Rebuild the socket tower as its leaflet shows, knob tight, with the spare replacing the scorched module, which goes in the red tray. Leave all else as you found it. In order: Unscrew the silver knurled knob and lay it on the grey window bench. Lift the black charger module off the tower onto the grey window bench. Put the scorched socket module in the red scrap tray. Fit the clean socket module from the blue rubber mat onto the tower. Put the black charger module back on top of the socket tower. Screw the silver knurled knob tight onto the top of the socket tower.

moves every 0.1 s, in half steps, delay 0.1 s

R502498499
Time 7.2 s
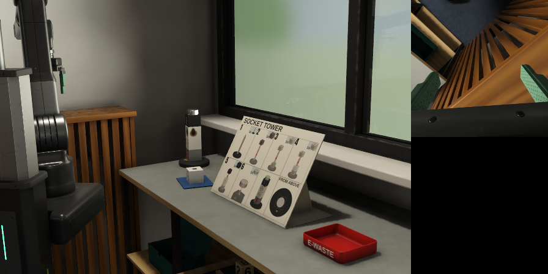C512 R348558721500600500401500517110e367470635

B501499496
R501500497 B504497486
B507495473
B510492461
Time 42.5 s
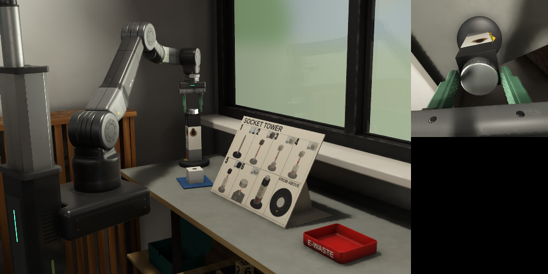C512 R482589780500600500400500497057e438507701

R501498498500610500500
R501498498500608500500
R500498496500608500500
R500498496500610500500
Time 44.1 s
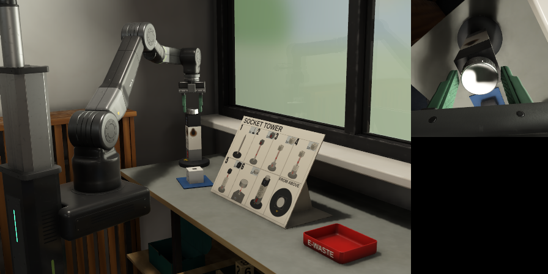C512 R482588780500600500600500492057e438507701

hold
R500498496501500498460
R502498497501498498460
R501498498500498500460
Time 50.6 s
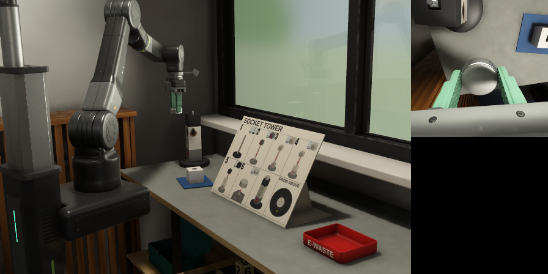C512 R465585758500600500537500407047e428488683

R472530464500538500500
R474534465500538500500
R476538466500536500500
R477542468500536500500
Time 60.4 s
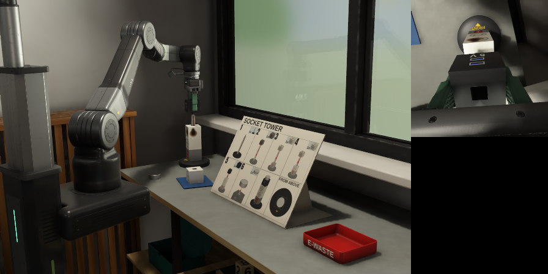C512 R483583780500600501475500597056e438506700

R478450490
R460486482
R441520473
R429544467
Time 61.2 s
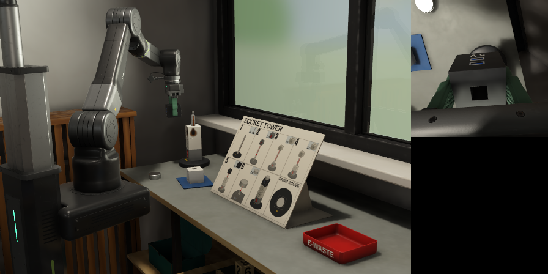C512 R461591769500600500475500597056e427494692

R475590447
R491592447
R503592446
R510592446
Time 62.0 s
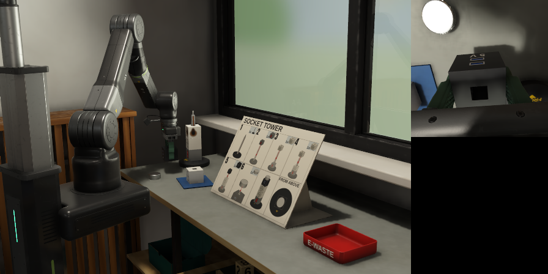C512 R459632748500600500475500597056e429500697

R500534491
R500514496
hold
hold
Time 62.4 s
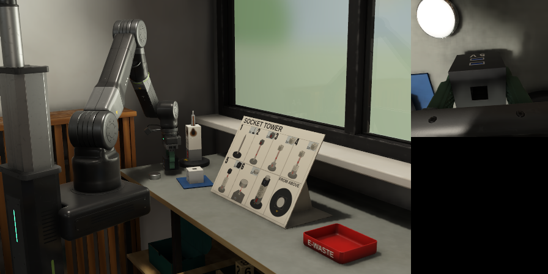C512 R459639746500600500475500597056e431504701

hold
R498510499
R498522499
R499526497
R499520497500500500520
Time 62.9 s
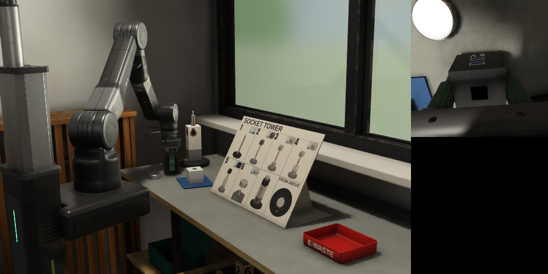C512 R459643746500600500475500597056e431506703

R499510497
hold
hold
hold
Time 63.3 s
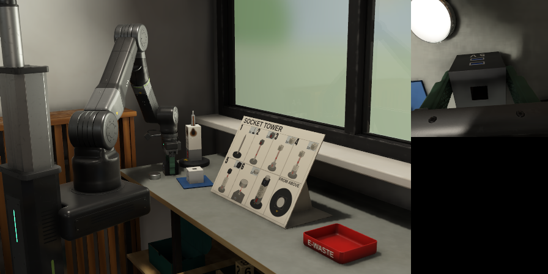C512 R459645746500600500475500597076e431508704

hold
R501498498
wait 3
R499488497500500500503
R499474497500500500507
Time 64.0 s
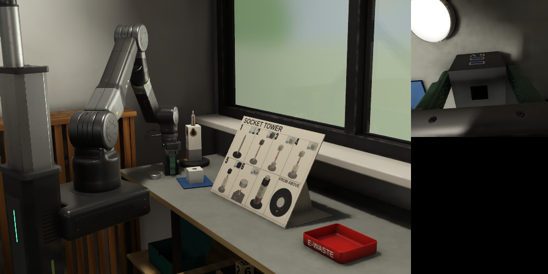C512 R459645746500600500475500597076e431508704

R499450497
R498430499
R491416504
R482408511
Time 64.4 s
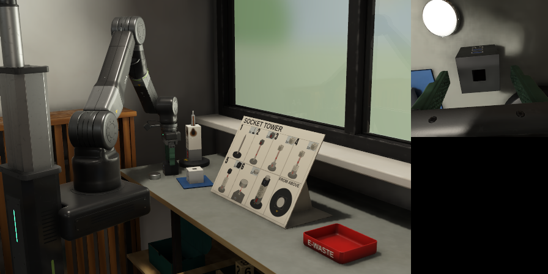C512 R458633747500600500475500597083e430502699

R475404516
R472406521
R479408529
R491410536
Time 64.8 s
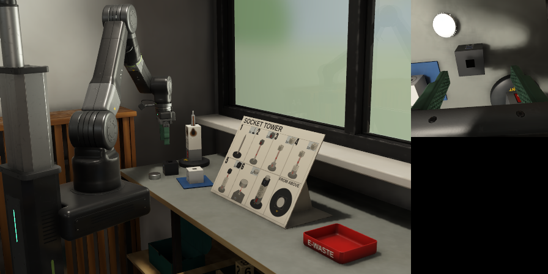C512 R453612751500600500475500597083e424492689

R510416543
R529426551
R549444556
R567462557500500500503
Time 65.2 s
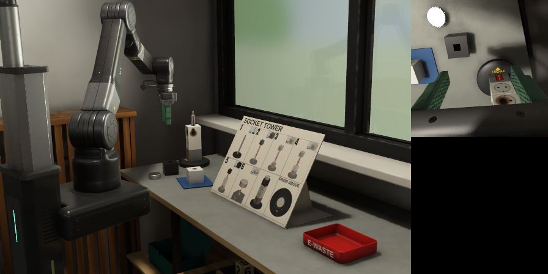C512 R457595762500600500475500597083e424490687

R577478555
R580488553
R575494545
R564498537
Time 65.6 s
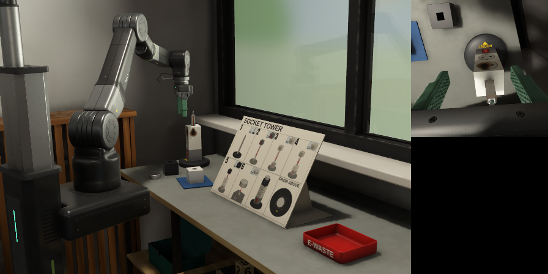C512 R474590774500600499475501597086e432499696

R546498524
R527498513
R511498504
hold
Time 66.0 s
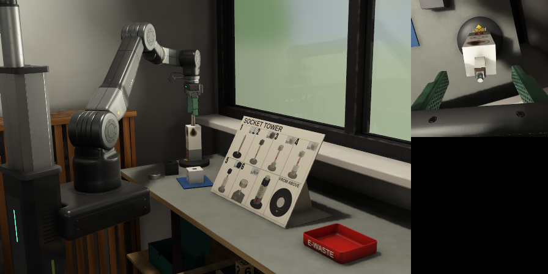C512 R483590779500600500475500597086e438507701

hold
R499508497500500500497
R501522498
R501540498
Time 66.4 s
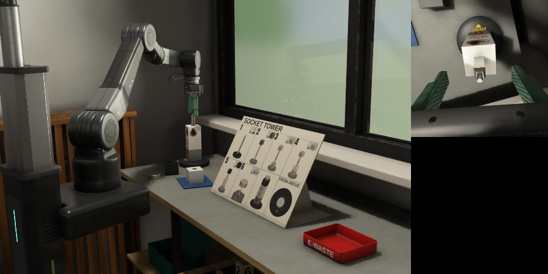C512 R483592780500600500475500597086e438508702

R499554497
R499552497
R499542497502500501496
R500532496
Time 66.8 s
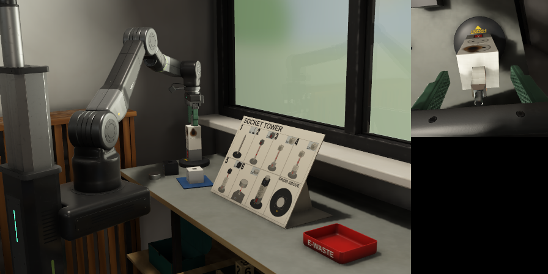C512 R483603780500600500475500597079e439511704

R500522496
R499510497
R499502497
hold
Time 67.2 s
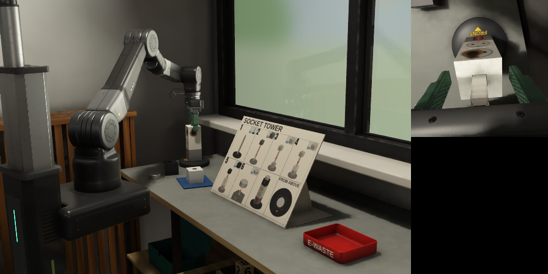C512 R483607780500600500475500597079e440513705

hold
R501498498500500500460
R501498498500500500460
R499498497500500500460
hold
R499498497501500498460
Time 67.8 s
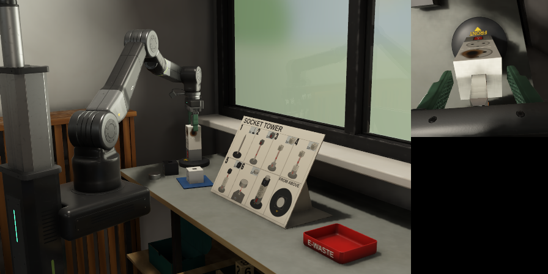C512 R483607780500600500475500597062e440513705

R499498497501500498460
R499498497500500500490
R501498498500500500490
R501492498500500500490
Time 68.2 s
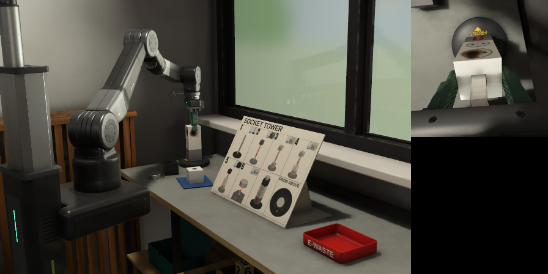C512 R482607780500600500475500597056e439513705

R500482496
R500462496
R499440497
R501424498
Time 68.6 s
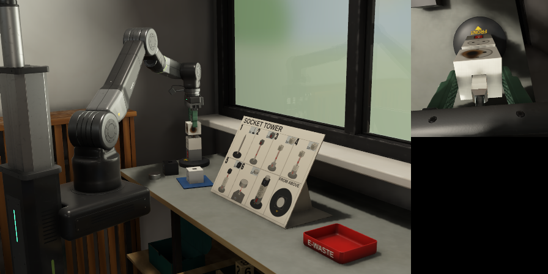C512 R483602780500600500475500597056e439511704

R501420498
R501418498
R499418497
R499418497
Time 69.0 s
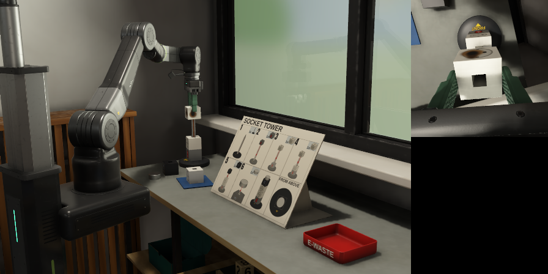C512 R483585780500600500475500597056e438507701

R499422497
R499436497
R500456496
R500476496
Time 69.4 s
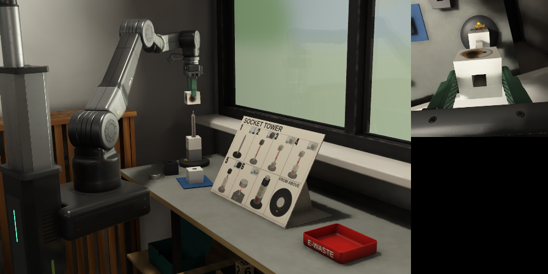C512 R482570780500600500475500597056e437504699

R501488498
hold
hold
hold
R503498483
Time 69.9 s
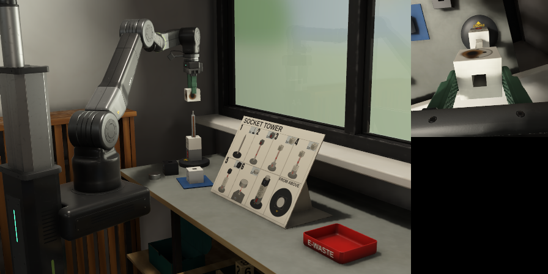C512 R483568780500600500475500597056e437504699

R507498467
R517494443
R521494422
R527492405
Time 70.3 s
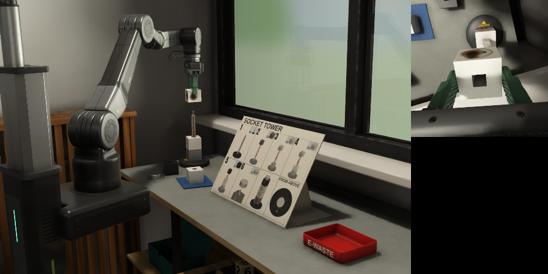C512 R484568773500600500475500597056e437499694

R527492396500498500500
R529494392
R529494392
R529494392
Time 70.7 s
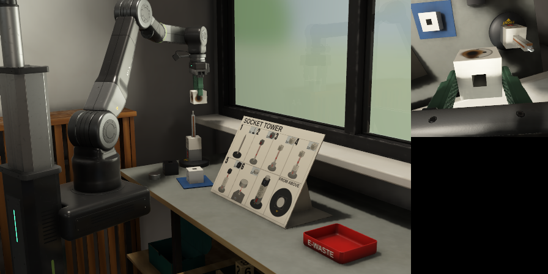C512 R490567752500600500474500597056e437487678

R528492394
R528492394
R528494394
R528494394500498500500
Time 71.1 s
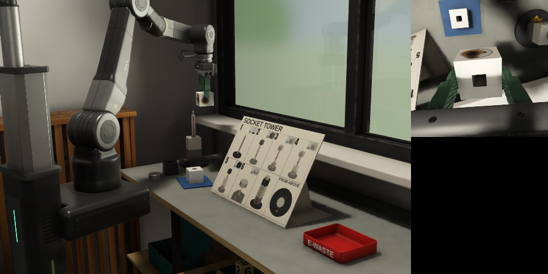C512 R497566728500600500474500597056e437479663

R528494394
R528494394
R528494394
R528494394
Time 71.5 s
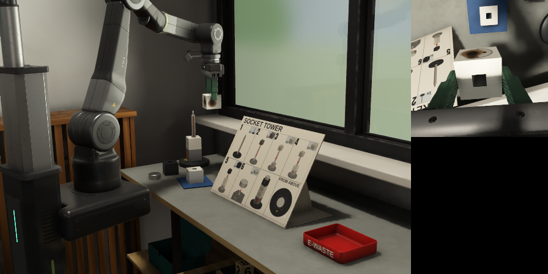C512 R503565705500600501474499596056e435474650

R528494394
R530496395498498499500
R530498395
R532500396
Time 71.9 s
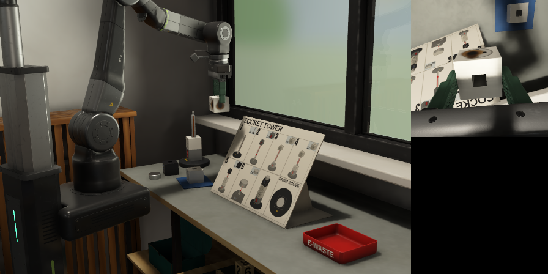C512 R509564682500600501473499596056e434471641

R533502397
R535506398
R539508400
R541512399
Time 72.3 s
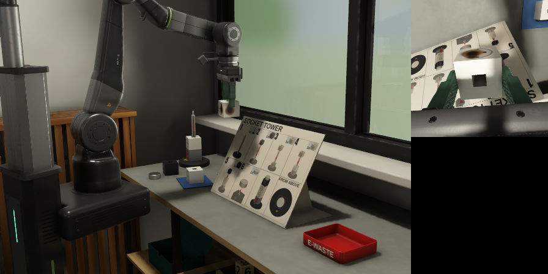C512 R516565659500600501473499596056e435470634

R543516400498498499500
R544518403
R545522406
R546526407
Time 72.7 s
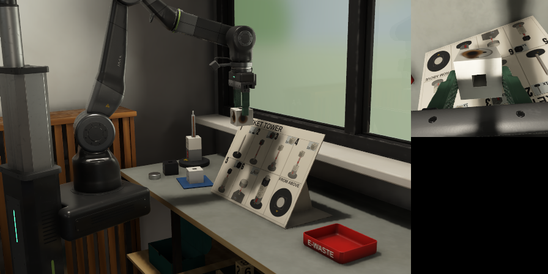C512 R526569637500600501472499596056e442472630

R550528409
R552530410
R551534411500498500500
R551538414
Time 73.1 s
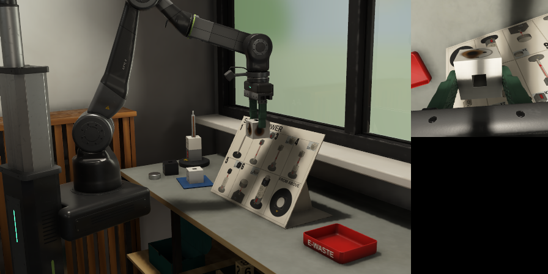C512 R536575616500600500472500596056e454476625

R555540416
R556542419
R556544422
R557548424
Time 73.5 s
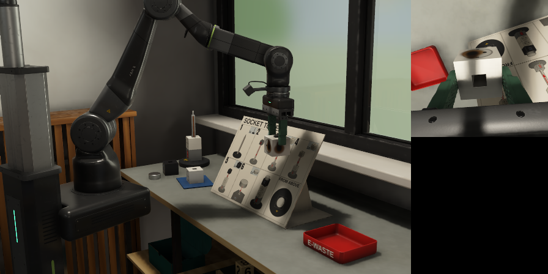C512 R548584597499600501471499596056e468484618

R559550425498498499500
R559552428
R559554432
R560556435
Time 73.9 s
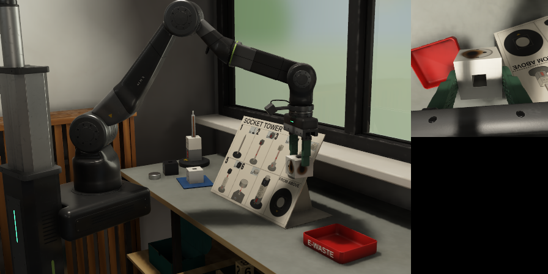C512 R561596580499600500470499595056e484496610

R560558435
R560558435
R560558440
R550560448499498497500
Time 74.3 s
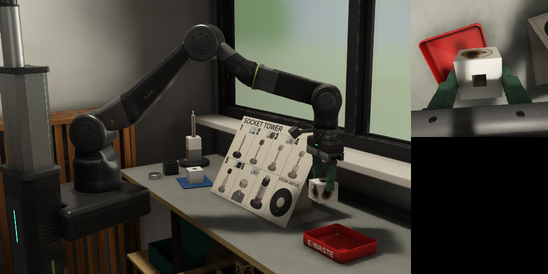C512 R575609566499600500470499595056e497514601

R538560462
R519546479
R506530494
R499512502
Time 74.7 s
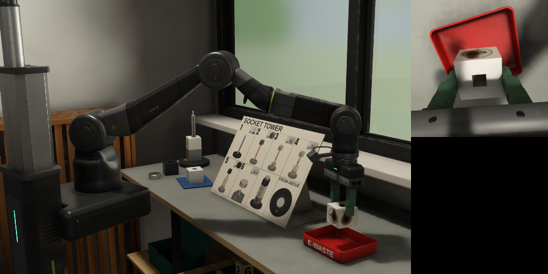C512 R583622556500600500469500595056e505530595

hold
R497498501
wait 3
R496498502
R495498504
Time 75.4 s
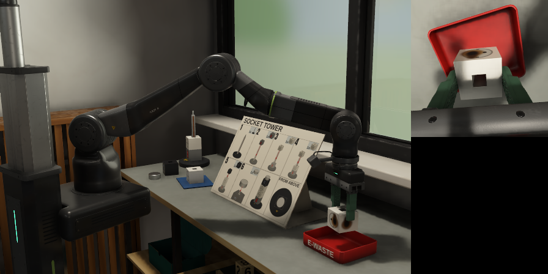C512 R583624556500600500469500595056e506531595

hold
hold
hold
R497506501
R497518501
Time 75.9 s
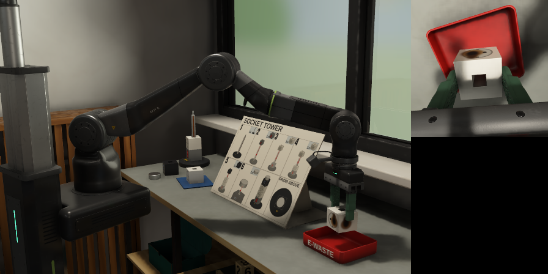C512 R583624557500600500469500595056e506531595

R497532501
R497540498
R497542498
R497538501
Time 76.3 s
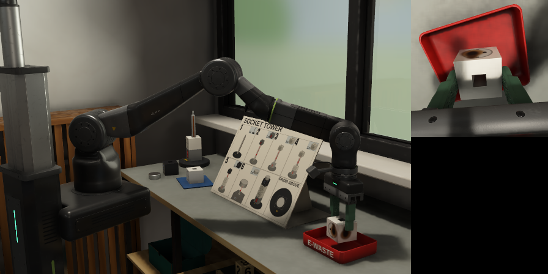C512 R583632557500600500469500595056e507534595

R497528501
R497516501500500500514
R497506501
hold
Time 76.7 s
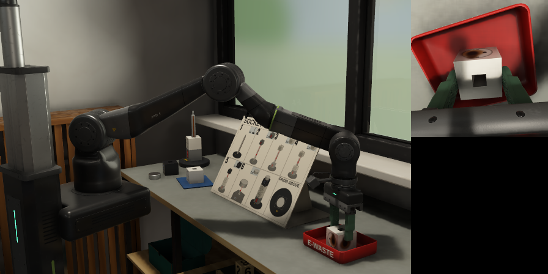C512 R583637557500600500469500595056e508538595

hold
hold
hold
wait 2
R498486499
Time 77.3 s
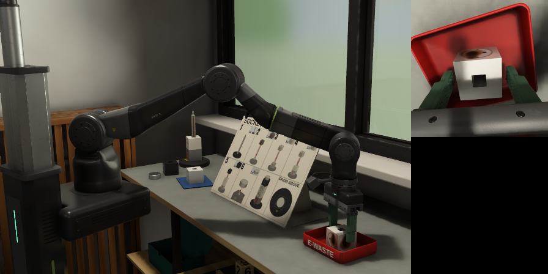C512 R583638557500600500469500595070e508538595

R497470501
R491450504
R482438511
R459442527
